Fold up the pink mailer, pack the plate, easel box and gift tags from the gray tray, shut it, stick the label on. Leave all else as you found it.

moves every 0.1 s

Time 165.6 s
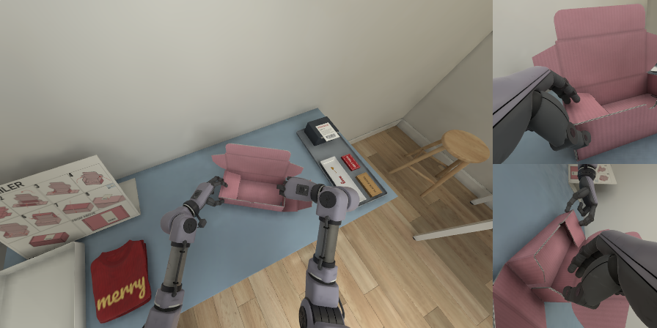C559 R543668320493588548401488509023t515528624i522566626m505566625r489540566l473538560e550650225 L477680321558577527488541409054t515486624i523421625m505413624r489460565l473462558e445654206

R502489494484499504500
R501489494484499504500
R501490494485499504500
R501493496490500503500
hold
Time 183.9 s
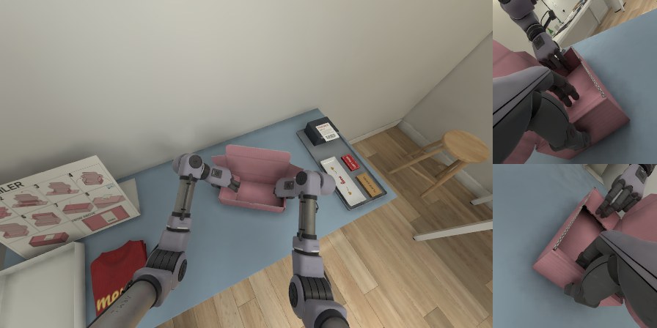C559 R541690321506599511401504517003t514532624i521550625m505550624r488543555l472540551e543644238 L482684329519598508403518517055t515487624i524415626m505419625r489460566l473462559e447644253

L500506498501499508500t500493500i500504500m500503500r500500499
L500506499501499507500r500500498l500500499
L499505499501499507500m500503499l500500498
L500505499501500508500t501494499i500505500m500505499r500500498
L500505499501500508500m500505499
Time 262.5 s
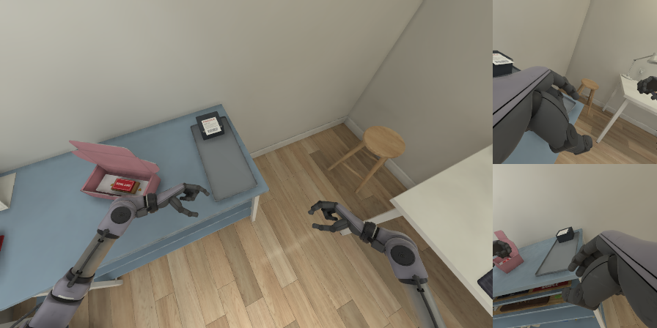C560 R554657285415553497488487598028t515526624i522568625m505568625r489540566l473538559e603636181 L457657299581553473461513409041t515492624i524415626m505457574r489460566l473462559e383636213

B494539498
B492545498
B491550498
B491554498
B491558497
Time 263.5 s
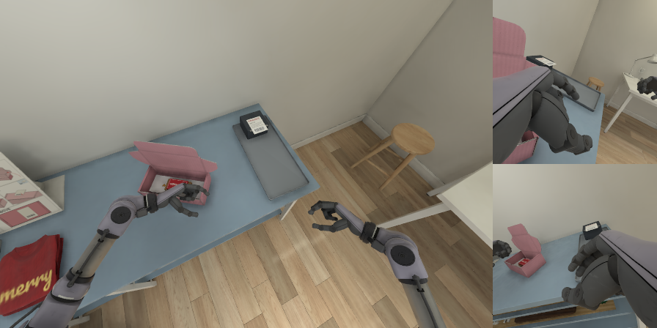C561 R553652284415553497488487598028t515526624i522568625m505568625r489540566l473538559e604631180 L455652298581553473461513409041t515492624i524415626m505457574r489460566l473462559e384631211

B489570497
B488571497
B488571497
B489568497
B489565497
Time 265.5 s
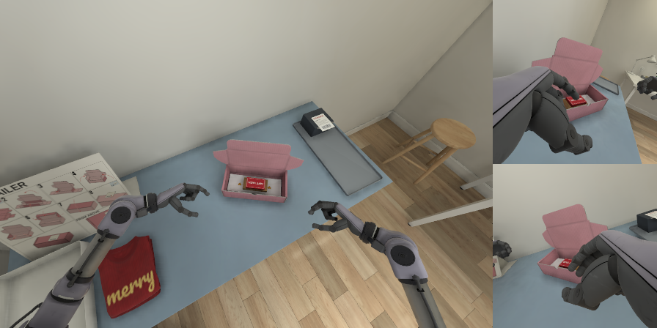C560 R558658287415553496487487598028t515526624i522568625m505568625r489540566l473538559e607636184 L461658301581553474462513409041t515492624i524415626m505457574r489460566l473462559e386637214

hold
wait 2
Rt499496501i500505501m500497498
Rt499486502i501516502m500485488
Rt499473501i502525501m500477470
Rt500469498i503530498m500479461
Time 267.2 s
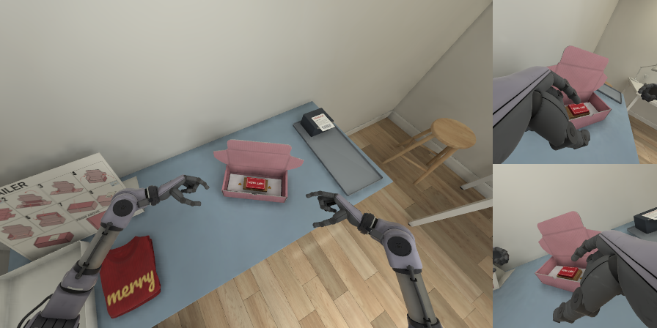C560 R557654295412548499493489599053t515499625i524590626m505543574r489540566l473538559e602641190 L462654308585548476468511406026t515482624i523426626m505457574r489460566l473462559e390640218

R499489521498504504500t500511500i499489500 L503489519497495496500t500492500i499505500
R498489520498503504500t500511500i499489500 L503489519497495496500t501501500i500503499
R498489521498503504500t500511500i499489500 L503489519497495497500t501490498i499513496m500500498r500500499l500500499
R498490521498504504500t500510500i499489500 L502490519497495497500t500499500i500501500m500500501r500500501l500500501
R498490521498504504500t499509500i499494500 L503490519497495496500m500500501
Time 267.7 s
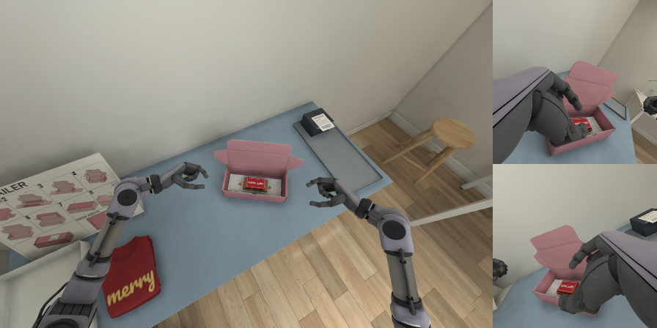C560 R556648306409542502499493600030t515514624i523574626m505543574r489540566l473538559e595645201 L464648318589542481476507403011t515474624i522439624m505456573r489460565l473462559e396643225

R498490520498504504500t499508500i499495500 L503490518497496497500t501491498i500506498m500500499r500500499l500500499
R498490520498504504500t500505500i500498500 L503490519497496497500t500501501i500498501m500499500r500501500l500501500
R498490521498504504500t501505499i499489498m500500499r500500499 L503490520497495497500t500498500i500501500m500500499
R499491522498504504500t501500500i500498500m500501500r500500499 L503491519497495496500t499504501i500493502m500500501r500500501l500500501
R499492522498504504500t500502500m500501500r500499500 L504492520497496497500
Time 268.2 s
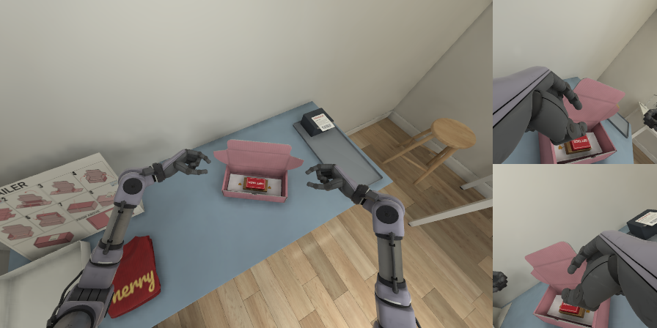C560 R555642319406534508508497600014t515524624i522562625m505544574r489540566l473538559e589648211 L465642330593534487486502401011t515472624i522436625m505456574r489460566l473463559e403645232

R498493521498503503500t500507499i500496499m500500499r500500499 L505493520
R498494522498502502500t499503500i500502500m500499500r500500501 L505494521499498499500
R499495523t500501500 L505495521
R499496523m500500501r500500501 L505496522
R499496524 L505496522500499500500
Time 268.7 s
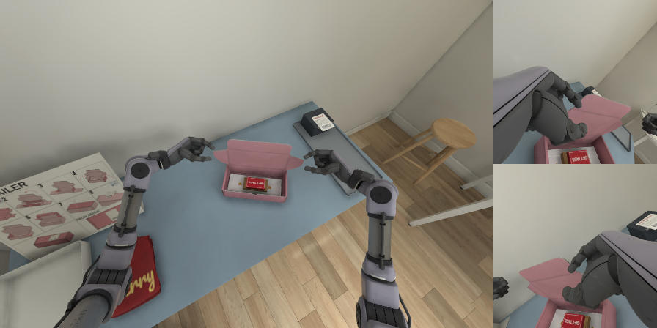C560 R554639331405531510511500599013t515527624i522566625m505543574r489540566l473538559e583647224 L468639342594531489488500401013t515473624i522433626m505456574r489460566l473462560e412645243

R499497524 L505497522
R499498523 L505498521
R499498523 L506498521
R500498522 L505499521
R500499514 L504500513
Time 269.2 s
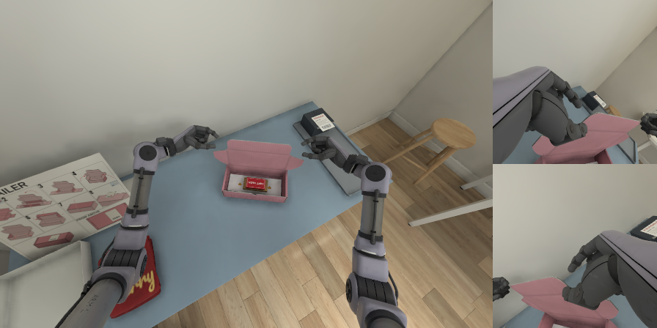C560 R554637344405531510510500599013t515527624i522566626m505544574r489540566l473538559e578643237 L471637354594531490489500401013t515473624i522433626m505456574r489460566l473462560e420643254

hold
L500500499
hold
hold
hold
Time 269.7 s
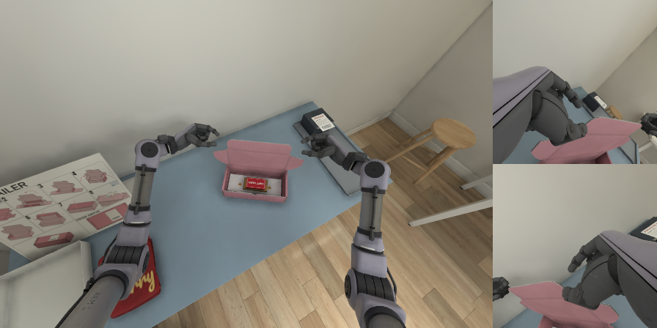C560 R554637345405531510511500599013t515527624i522566626m505544574r489540566l473538559e578642238 L472637354594531490489500401013t515473624i522433626m505456574r489460566l473462560e421643255

R500500500
hold
R501499501
hold
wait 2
R489504502 L509504500
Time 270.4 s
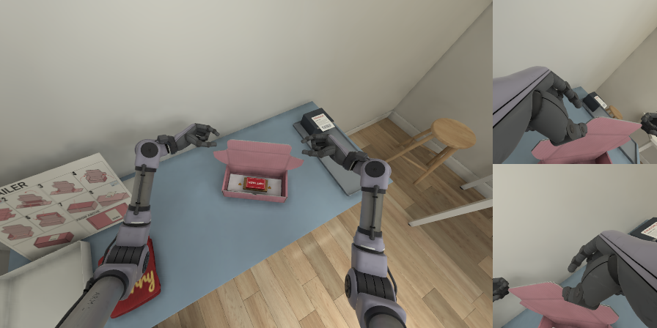C560 R554637346406531510511500599013t515527624i522567626m505544574r489540566l473538559e578642239 L472637355594531490489500401013t515473624i522433626m505456574r489460566l473462560e421643255

R479507504 L519507500
R475508504 L524508499
R475508503 L525508498
R478507502 L522507497
R482505502 L517506498
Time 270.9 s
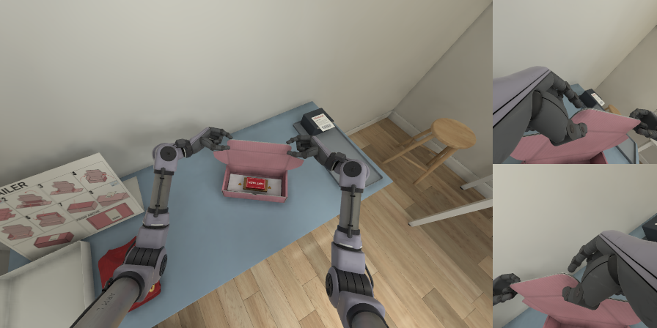C560 R542641347405531510511500599013t515527624i522566626m505544574r489540566l473538559e567644240 L483641354594531490489500401013t515473624i522433626m505456574r489460566l473462560e432646254

R490503501 L509503499
hold
hold
hold
Rt500503500i500497500 Lt500497500i500504500
Rt500504500i500495500 Lt500495500i499505500
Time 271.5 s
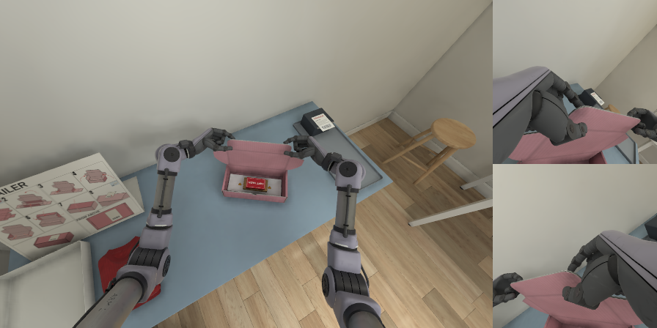C560 R539642348405531510511500599013t515527624i522566626m505544574r489540566l473538559e564645240 L486642353594531490489500401013t515473624i522434626m505456574r489460566l473462560e434646254

Rt500504500 Li499506500
Rt500504500i500495500 Lt500496500i499506500
Rt500503500i500495500 Lt500497500i499506500
Rt500503500i500495500 Lt500497500i499506499
Rt500503500i500495500 Lt500496500i499506499
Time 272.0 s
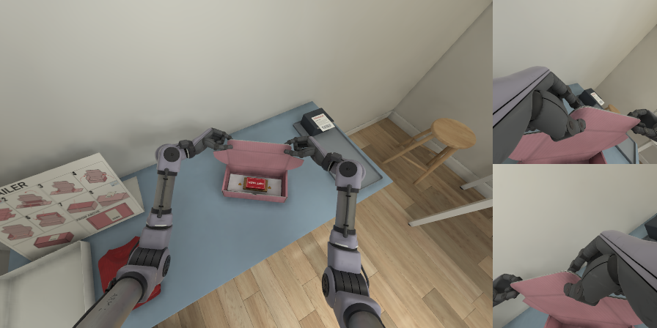C560 R539642348405531510511500599003t515533624i521558626m505544574r489540566l473538559e564645240 L486642353594531490489500401002t515467624i521443626m505456574r489460566l473462560e434646254

Rt500503500i500495500 Lt500496500i499506500
Rt500504500i500494500 Lt500496500
Rt500504500i500494499 L501500500t500496500i500504499
Rt500502500i500496499 Lt500498500i500502499
Rt500504498i499494497m500500499r500500499 Lt501494498i499509497m500500499r500500499l500500499
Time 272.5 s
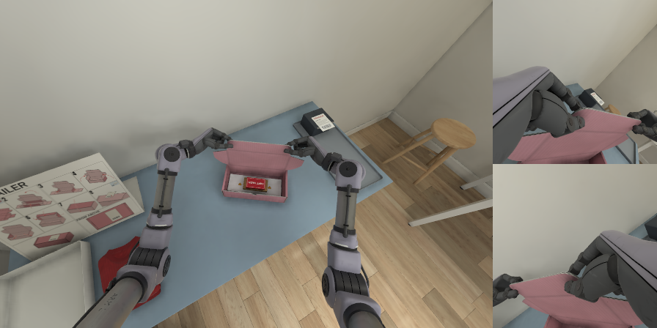C560 R539642348405531510511500599000t515536625i521552626m505544574r489540566l473538559e564645240 L486642353594531490489500401000t515463625i521448626m505456574r489460566l473462560e435646254

Rt501512495i499488494m500500497r500500497l500500498 L500500500t502486495i499517494m500500497r500500497l500500497
Rt502519493i499481491 Lt502481492i498522490
Rt502519493m500500497r500500497l500500497 Lm500500497r500500497
Rm500500497r500500497 Lt502480492i498521490m500500497r500500497l500500498
R500500498502500500500m500500497r500500497l500500498 L500500498501500499500m500500497l500500498
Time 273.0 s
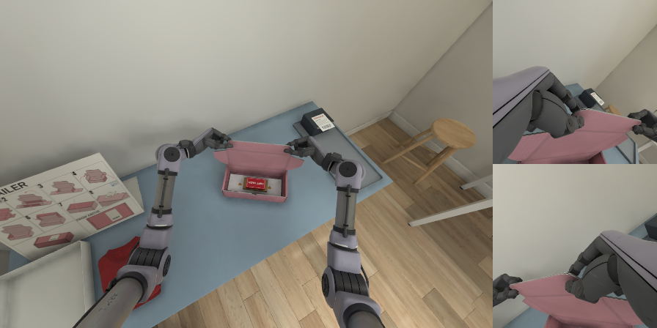C560 R539642348405531510511500599000t515537624i521550625m505544570r489540562l473538556e564645240 L486642353594531490489501401000t514462624i521450626m505456570r489460562l473462556e435646254

R500500495505500499500m500500497r500500497l500500498 L499500494504500499500m500500497r500500497l500500498
R500501492509500499500m500500497r500501497l500500498 L499501492509500499500t503480492m500500497l500500498
R500502492514500499500 L499502492514500499500m500500497r500499497l500499498
R500502492517500498500m500500497r500501498l500501498 L499502492517500498500
R500504491518500498500 L499504491518500498500m500500497r500499498l500499498
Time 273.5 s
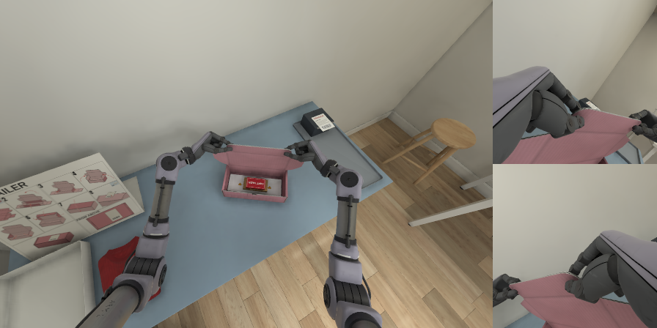C560 R539642344406530518511477597000t515537624i521550625m505544565r488541558l473538553e565648234 L486642350595530497490523403000t515462624i521450626m505456565r488459558l473462553e432649248

R499506490518500498500m500500497r500501498l500501498 L499506490519501498500
R499508490519499498500 L499508489519501498500m500499498r500499498l500499498
R499510490518499498500 L499510489518500498500
R499513490518500498500m500501499r500501499l500501499 L499513490518500498500
R499515491518500498500 L499516490518500499500
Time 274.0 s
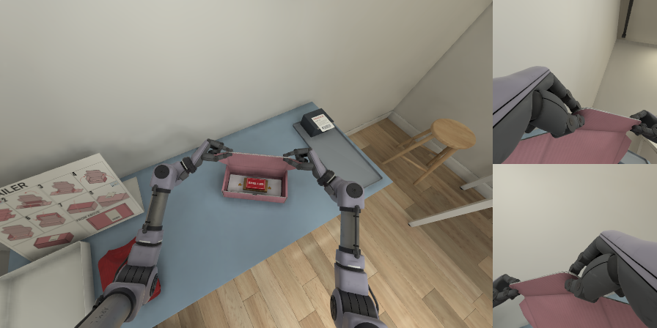C560 R538645339407525527509444583000t516539623i521551625m505544563r488542556l472539551e569650227 L485645345597525507491556417000t515461624i521449626m505455563r488458556l472460551e426650242

R499516492517500497500 L500516492518500499500
R500514494518500497500 L500514494518500498500
R500512496518500498500 L499513496518500498500
R501512498518500498500 L499513497518500499500
R501513499517500498500 L499513498517501499500
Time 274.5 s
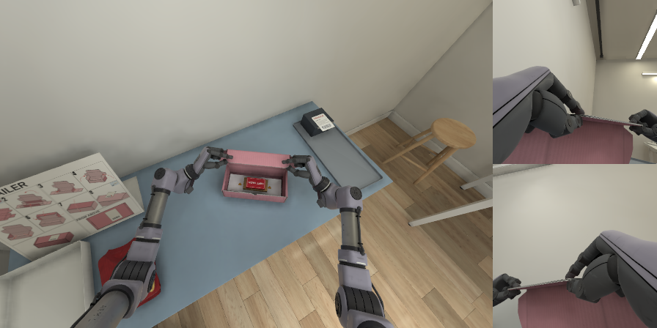C560 R538651337408519535507420560000t513539623i521549625m505545563r488543556l472540551e572649229 L485651343597519515494580440000t513460623i521450625m505455563r488458556l472460551e425649244

R501510500513500499500 L500510500513501499500
hold
L499502500501500500500t506482493r500499500l500499500
Rt506516493
hold
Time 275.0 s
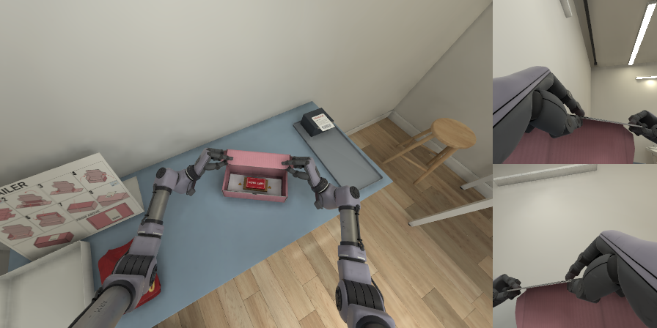C560 R538653337408516537506415553000t513539623i521549625m505545563r488543556l472540551e572647232 L485653343597516516495585447000t512461624i521451625m505455563r488457556l472460551e426648248

R501502498t503508497i499491496 L499502498t503490497i499510496
R501503495t499500500i500499500 L498504495t499500500i500499500r500501500l500501500
R501505494500500499500i500501500 L497506494t500501500
R501507495t500499500 L498508496
R501509498i500500499 L499509498i500502500
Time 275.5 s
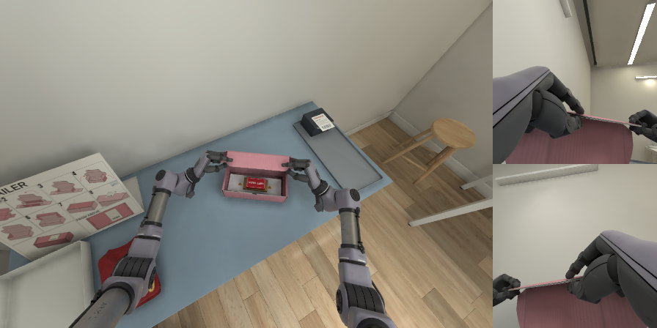C560 R538655335408516537506415553000t512538623i521553626m505545563r488543556l472540551e573648230 L484655341597516516495585447000t512462624i521446627m505455563r488458556l472460551e425648246

R500511499t501498500i500499499 L499511499t500502500i500502500
R500512499t500495500i500502498m500500501r500500501 L500512499t500505500i500499499m500500501
R500512499t501491501i501509499m500499505r500498505l500499504 L500512500t501509500i501490499m500501505r500501505l500501504
R501511501t502490501i501512498m500498507r500497506l501498505 L500512501t502511501i501487497m500500506r500501506l501502505
R501511503i501510498m500498507r500498507l501498506 L500512503t502509501i501488496m500500506r500500507l501502505
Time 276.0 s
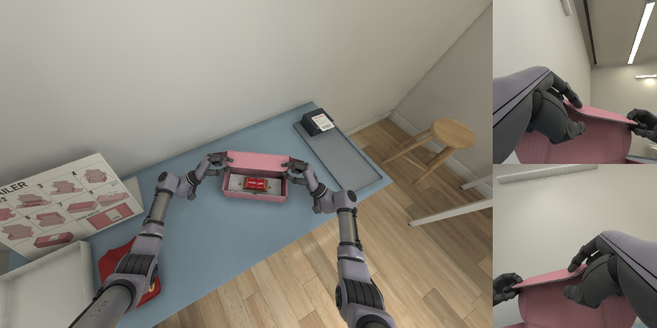C560 R538661335408516537506415553012t514528624i522568625m505543568r489540561l473538555e572647233 L484661341597516516495585447013t513472624i522431626m505456568r488459561l473462555e426648248

R501509503t501497500m500500506r500499505l500499505 L500509503i501494496m500500506r500501505l500501505
R501507503t501500500i500500499m500501504r500500504 L500507503t501501500i500499498m500501505r500501504
R501505502i500496500m500501503l500500502 L500505502t501499500i500503500
Ri499493500 Lt501498500i500505501
R500497498i499492500 L500497499i499507501r500500501
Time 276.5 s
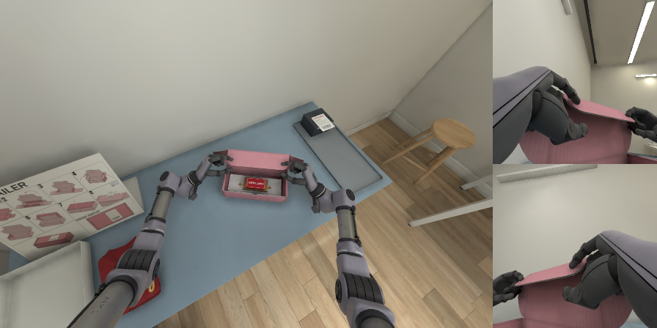C560 R538663337408516537506415552016t515527624i523573625m505543574r489540565l473537559e572645236 L484663342597516516494585447017t515474625i523426624m505457574r489460565l473463559e427646251

R500488495i499491499 L499488495i499508500
R499487494i499492499 L499487493i499508500
R499493496i499493500 L500493496i499507500
R500498499i500494500
Li500504500
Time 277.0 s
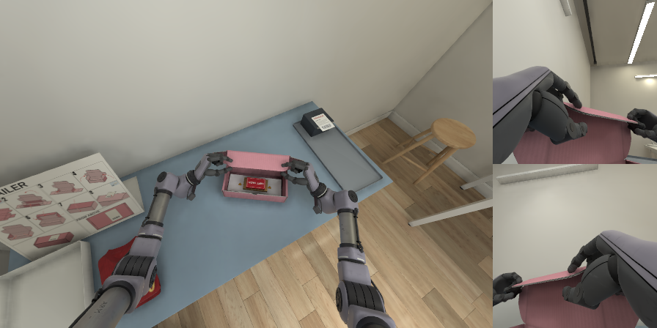C560 R538659335408517537506415553012t515527624i522564625m505544574r489540566l473537559e573647231 L484659341597516516494585447011t515473625i522435625m505457574r489460566l473463559e426648247

Li500503500
R500497499499500500500 L500497499499500500500
R500490499497500501500i500498500 L500490499497500500500
R504487497495500501500 L496487498496500501500
R510487495494500501500 L489487497494500501500
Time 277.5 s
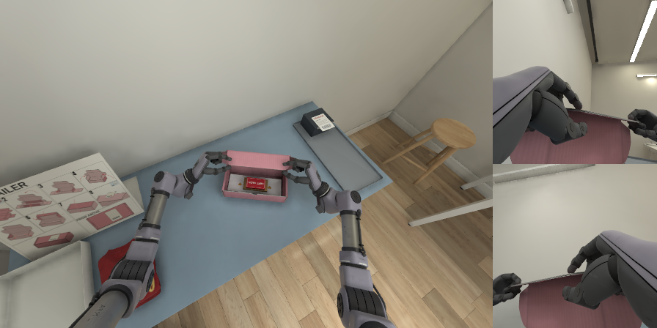C560 R539655334408518536506418556011t515527624i522563626m505544574r489540566l473537559e573648228 L483655340597518515494583444011t515472625i522437625m505457574r489460566l473463559e424649244

R519488493495500501500i500500499 L480489497494500500500i500500501
R528490490496500500500i500501500 L471490496496500500500i500499500
R528493494494500501500 L472492500494500500500
R522496503489500502500i500502500 L479497508489500500500i500498500
R518498510485499503500 L484499514485500501500
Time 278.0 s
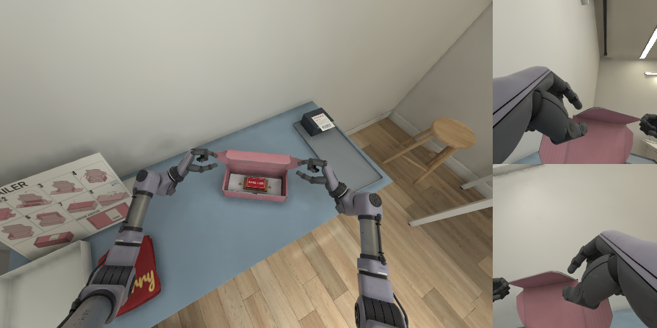C560 R552651332408521532508428569012t515527624i522564625m505544574r489540566l473537559e582647223 L470651341597521512493572431011t515472625i522435626m505457574r489460566l473463559e413647242

R516499512484499503500i500501500 L487499515483500501500i500499500
R516500511483500502500 L487500514483500501500
R517500511483500502500 L486500514483501501500
R516500511484500503500 L487500515483501501500
R515501511483500503500 L487501515483500502500
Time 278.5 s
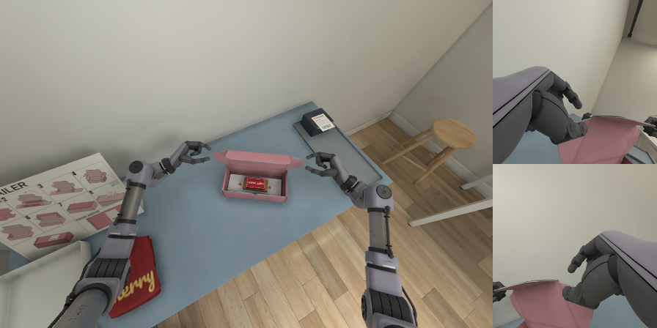C560 R561651338406525524510454588012t515527624i522565625m505544574r489540566l473537559e586644227 L462651349597525502490546412011t515472625i522435625m505457574r489460566l473463559e410643246

R514503510483500502500 L488503513483500501500
R512507510483499502500 L490506512483500501500
R510511509484499503500 L493511511484500501500
R507517508484500504500 L496517510483501500500
R505523507483500505500 L498523508483501499500
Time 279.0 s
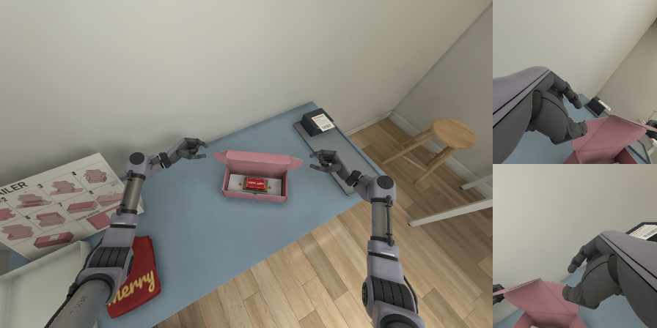C560 R567657343404525514511485598012t515527624i522565625m505544574r489540566l473537559e587641234 L458657355597525493489514402011t515472625i522435625m505457574r489460566l473463559e411641252

R502527508483500505500 L499527507483500499500
R501521505488500503500 L500521505487500499500
R500510502 L500510502
R500503500499500500500
hold
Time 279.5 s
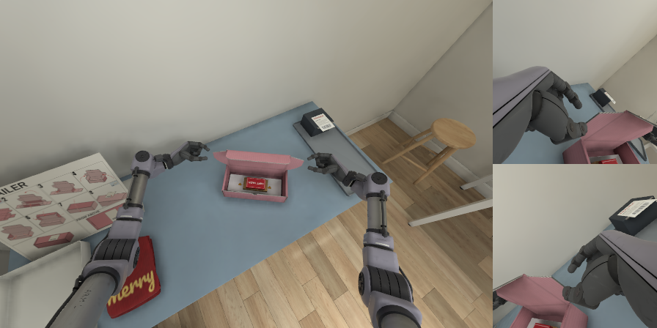C560 R567664344403522511511500599012t515527624i522565625m505544574r489540566l473537559e585638240 L458664356597522489489500401011t515472625i522435625m505457574r489460566l473463559e415639257

hold
R491499501t500502500i500499500 L507500498500499500500t500499500i500501500
R482500502t500506499i499494499m500500499r500500499l500500499 L515500496500498500500
R479501502t500501500i500499500m500500501r500500501l500500501 L519500495500498500500
R482500502i500501500 L518500497
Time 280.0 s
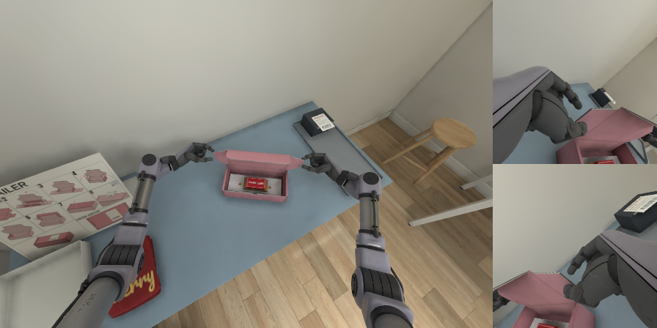C560 R560664345403522511511500599008t515530624i522562625m505543574r489540566l473537559e582640239 L464664355597522492491500400010t515472625i522436625m505457574r489460566l473463559e418642254

R485499502m500500501r500500501l500500501 L515499499
R490500501 L511499499
R494500500 L506500499
R498500500
hold
hold
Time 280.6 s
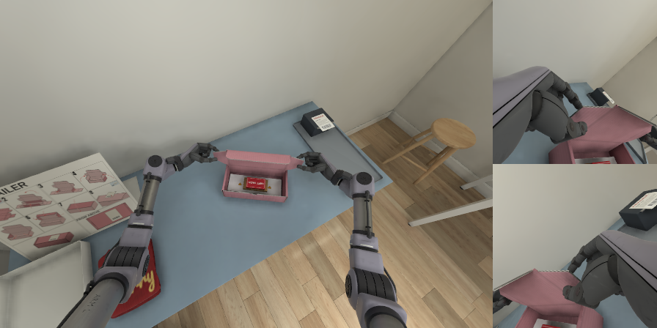C560 R556664345403522511511500599010t515529624i522564625m505543575r489540566l473537560e578642238 L468664354597522492492500400010t515472625i522436625m505457574r489460566l473463559e421644253

Rt500503500i500498500 Lt500496500i500503500
Rt500505500i500496500 Lt500495500i500505500
Lt500495500
Rt500504500i500496500 Lt500495500i500505500
Rt500503500i500496500 Lt500495500i500505500
Rt500503500i500496500 Lt500495500i500505500
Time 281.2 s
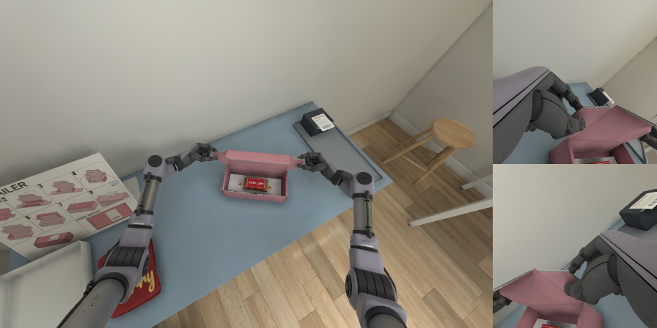C560 R556664345403522511511500599003t515534624i522560625m505543575r489540566l473537560e578642238 L468664354597522492491500400001t515465625i521441626m505457574r489460566l473463559e421644253

Rt500504500i500496500 Lt500495500i500505500
Rt500504500i500496500 Lt500495500i500505500
Rt500504500i500496500 Lt500497500
Rt500504500i500495500 Lt501490496i499510495m500500499r500500499
Rt500499500 Lt502481492i499519490m500500497r500500497l500500498
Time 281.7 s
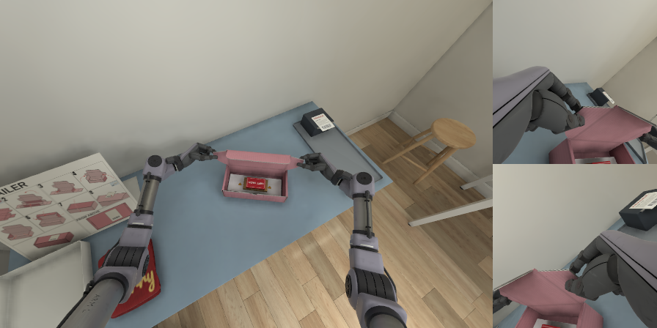C560 R556664345403522511511500599000t515539625i521554626m505543575r489540566l473537560e578642238 L468664354597522492492500400000t515460625i521447626m505457574r489460566l473463559e421644253

Rt501509497i500491496m500500498r500500499l500500499 Lt503475488i498524486
Rt502518492i499483491m500500497r500500497l500500497 Lm500500497r500500497l500500497
Rt503527488i498478487m500500497 Li498524487m500500497r500500497
Rt503525489m500500497r500500497l500500497 Lm500500497l500500498
Rm500500497r500500497l500500498 Lm500500497r500500497l500500498
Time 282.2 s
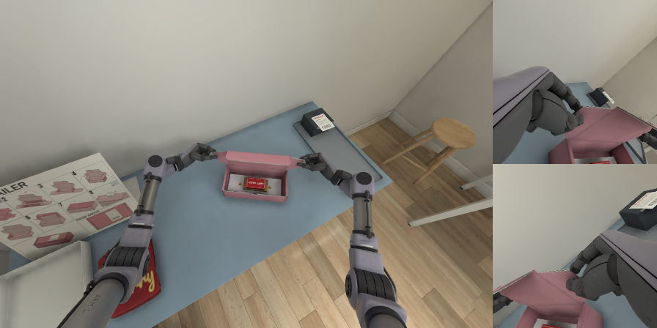C560 R556664345403522511511500599000t515540624i521552625m505544571r489540563l473537557e578642238 L468664354597522492492500400000t515459624i521447625m505457569r489460561l473463556e421644253

Ri498478488m500500497r500500497l500500498
Rm500500497r500500497l500500498 Lm500500497r500499497l500499498
R500501498500504500500 L499501499500496500500
R500502495500511500500m500500497r500501497l500501498 L499502495500490501500m500500497r500499498l500499498
R499502491500516500500 L499503491500485501500
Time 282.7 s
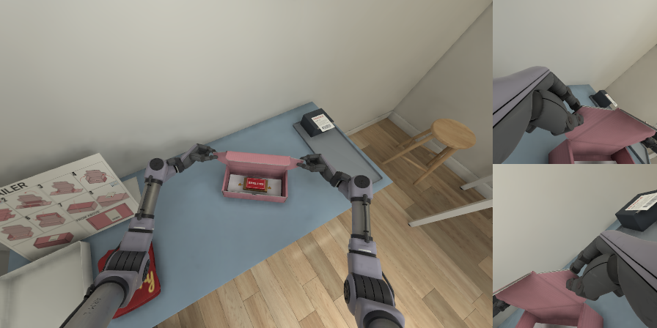C560 R556664345404522515515500599000t515541624i521552625m505544567r489540559l473537554e577645234 L468664354597522496496500400000t515459624i521447625m505456565r488459558l473462553e421646248

R498502489500519500500m500500497r500501498l500501498 L500503490500482500500m500499498r500499498l500499498
R497502490500519500500 L500503490500481500500
R496502491500519500500m500501498r500501499l500501498 L501503490500481500500
R496502491500519500500 L502502490501480500500
R495502491501519500500 L503502490501481500500
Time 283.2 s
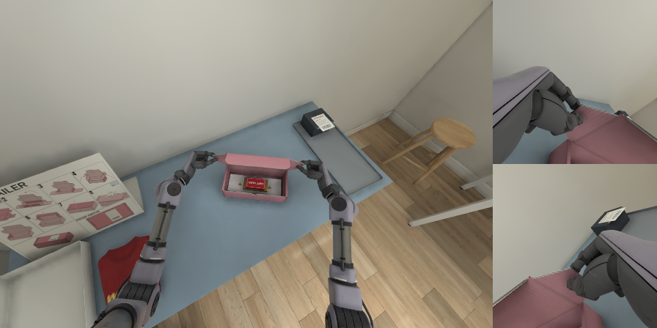C560 R555665342416523549551500586000t514542623i521552625m505544563r488542557l472539551e563654217 L468665351592523531532500405000t514458623i521447625m505456563r488458556l472461551e430654230

R494502491501517500500 L504502490500484499500
R494501492500511501500 L504501492500489499500
R493500494500506501500t505521491i498476487r500501499l500501500 L505501493500494500500
R492500495 L506500492t505480491r500499500l500499500
R490500494 L507500492
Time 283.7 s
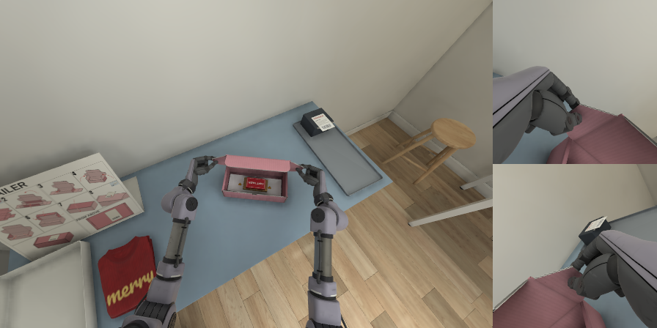C560 R554665338427523564566500575000t514544623i521554625m505545563r488543556l472540551e550656210 L469665346585523547549500413000t514456623i521446626m505456563r488458556l472461551e441657220

R489500495t505518492 L509500493
R487499496 L511500494
R487499497 L512500495
R490500499 L509499496
Rt504522490
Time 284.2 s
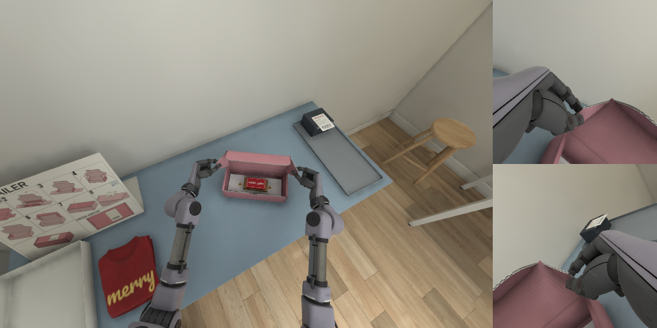C560 R550665335427523564566500575000t515540624i521553625m505545563r488543556l472540551e546656207 L472665343585523547549500413000t515459624i521446625m505456563r488457556l472460551e445657217

R496499501 Lt504476489
L503500501
hold
R497501500500499499500t502512496i499487495 L503501499500501501500t502488495i499513494
R497502497498498498500t500499500i500499500 L501502497499502502500t499500500i500501500
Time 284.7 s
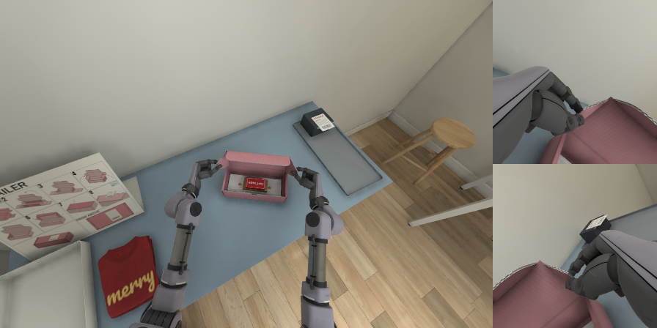C560 R550665335427523564566500575000t516540624i521554625m505545563r488543556l472540551e546656207 L472665343585523547549500413000t515460624i521446625m505456563r488457556l472460551e445657216

R495503495498496498500i500501500 L502503495499504503500t500501500i500499500
R492502495499493499500 L505502493499506502500
R489501494499492499500t500501499i500501499 L509502492500507500500i500499500
R487501495500491500500t500501499 L511501492500509500500t500500499
R485501496500490500500t500497499i500502499m500500501 L512501493500509500500t500503499i500497499m500500501
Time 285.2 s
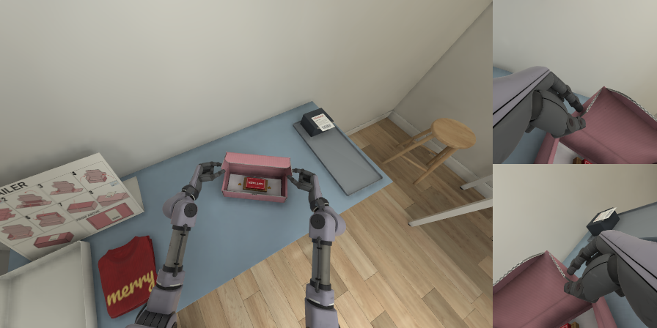C560 R546665331420526555557500582005t515534625i522562626m505545563r488543556l472540551e548656206 L476666338589526537538500408003t515466625i522440627m505456563r488457556l472460551e442657216

R485501498500491500500t500494499i500503499m500499505r500498505l500499504 L513501495500508500500t500506499i501495499m500501505r500502505l500501504
R484501499500492500500t500491498i500505498m500498507r500499505l501497505 L514501496500508500500t500509499i501492498m500500506r500501505l501503505
R485501499500493500500t500487498i501509498m500499507r500499505l501498506 L512500497500507500500t500512499i501488498m500500506r500501505l501502506
R489500499500495500500t500488500i501512499m500500506r500499505l500499504 L509500498t500512500i501486498m500500506r500501505l500501504
R495500499i501511499r500499505l500500503 L505500498500502501500i501487499m500501505r500501505l500500503
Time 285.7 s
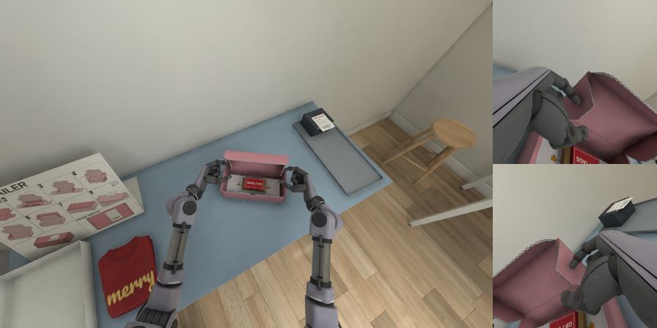C560 R539666330415526546547499588023t515520623i523574625m505543572r489541562l473538557e548656207 L482666336593525528529500404021t515478624i523427624m505456570r488459562l473462557e443657217

R502500497i501508499r500499504l500500502 L498500497t500505501i501490500r500501504l500500502
R510501495i500504500m500500501 L488501498m500500502
R520500498499496500500i500500501l500500501 L479501503499504500500i500498501
R531499505499490500500i500497501 L470499511500509500500i500500501
R537496513500486500500i500495501 L466496520500514500500i500504501
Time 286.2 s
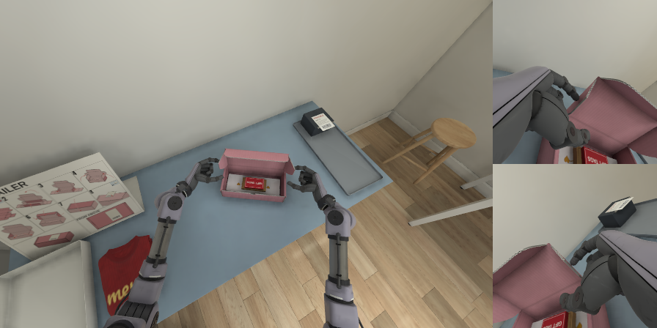C560 R548665333411526538539500592030t515517624i524580625m505543574r489540566l473538559e559655211 L470665342595526517518500402031t515483625i524418625m505457574r489460566l473462559e428655225

R538494516500484500500i500495501 L467493524500517500500i499506501
R532492522500484500500i500496501 L474491528500516500500i499506501
R523491531500485500500 L484491534500514500500
R508491534500489500500 L499492535500511500500
R493492531500492500500 L513492530500508500500
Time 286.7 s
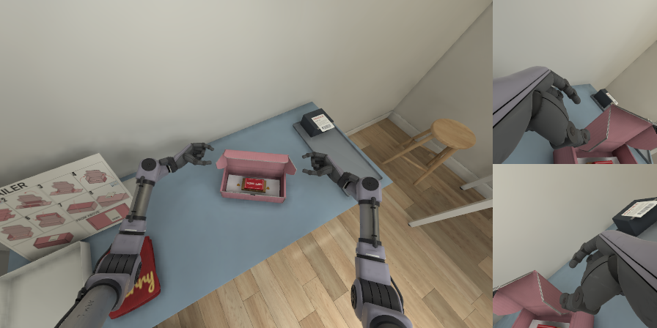C560 R560661344404525513513500599028t515517624i523576626m505543574r489540566l473538560e581644232 L464662354596526493493501400027t515483625i523424626m505457574r489460566l473462559e416645248

R487497521 L517496518500505500500
R493499510500498499500 L510499508
hold
hold
hold
